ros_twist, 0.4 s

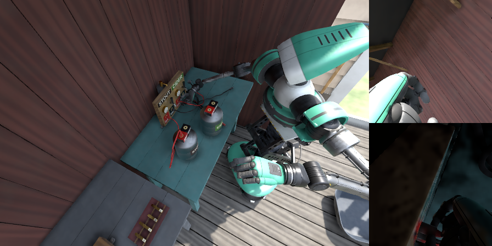R 555 -466 843, 89 39 24, 17 21 -96, 1, tips 17 37 105, 18 62 107, 7 45 63, -10 43 56, -22 42 51. L 497 337 1339, 78 -27 -57, -53 19 -82, 14, tips 17 -27 106, 17 -68 107, 7 -44 74, -10 -40 66, -22 -39 59. Base. Camera 634 512 1898, -5 -58 -81, -96 24 -11

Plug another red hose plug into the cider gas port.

right_twist: {linear: {x: -0.008, y: 0.010, z: -0.002}, angular: {x: 0.00, y: 0.00, z: 0.00}}
right_gripper: {position: 0.000}
right_thumb: {thumb_x: 0.000, thumb_y: 0.000, thumb_z: 0.000}
right_index: {index_x: 0.000, index_y: 0.000, index_z: 0.000}
right_middle: {middle_x: 0.000, middle_y: 0.000, middle_z: 0.000}
right_ring: {ring_x: 0.000, ring_y: 0.000, ring_z: 0.000}
right_little: {little_x: 0.000, little_y: 0.000, little_z: 0.000}
left_twist: {linear: {x: 0.000, y: 0.000, z: 0.000}, angular: {x: 0.00, y: 0.00, z: 0.00}}
left_gripper: {position: 0.014}
left_thumb: {thumb_x: 0.000, thumb_y: 0.000, thumb_z: 0.000}
left_index: {index_x: 0.000, index_y: 0.000, index_z: 0.000}
left_middle: {middle_x: 0.000, middle_y: 0.000, middle_z: 0.000}
left_ring: {ring_x: 0.000, ring_y: 0.000, ring_z: 0.000}
left_little: {little_x: 0.000, little_y: 0.000, little_z: 0.000}
cmd_vel: {linear: {x: 0.000, y: -0.001}, angular: {z: 0.000}}
